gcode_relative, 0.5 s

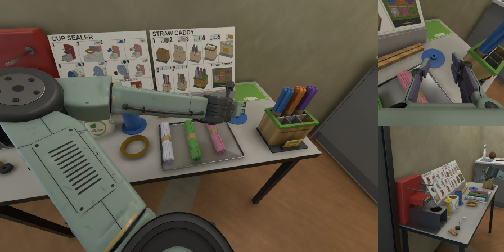R 682 -285 163, 59 -62 -52, -62 -76 20, 48. Base. Camera 235 -14 550, 69 -12 -72, -17 -98 0

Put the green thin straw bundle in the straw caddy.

G91 G1 X17.3 Y61.5 Z-16.7 A10.6 B15.0 C11.0 S48.5
